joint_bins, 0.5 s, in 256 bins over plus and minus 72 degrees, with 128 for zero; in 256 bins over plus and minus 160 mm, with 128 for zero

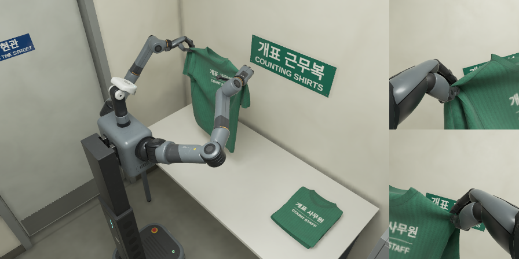R joints 83 87 -57 108 62 -33 70, 683 -208 756, 59 45 -67, 77 -7 63, 0, tips 16 45 121, 24 56 125, 6 56 125, -13 50 121. L joints 58 56 -2 87 -118 61 -154, 681 210 757, 59 -44 -67, -77 -7 -63, 0, tips 18 -40 122, 24 -57 125, 6 -55 125, -13 -49 121. Torso joints 841. Base. Camera -460 -1176 1668, 48 59 -65, 75 -66 -4

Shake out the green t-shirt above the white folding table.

128 128 128 128 128 128 128 1 128 128 128 128 128 128 128 128 128 128 128 128 128 128 128 128 128 128 128 0 128 128 128 128 128 128 128 128 128 128 128 128 128 128 128 128
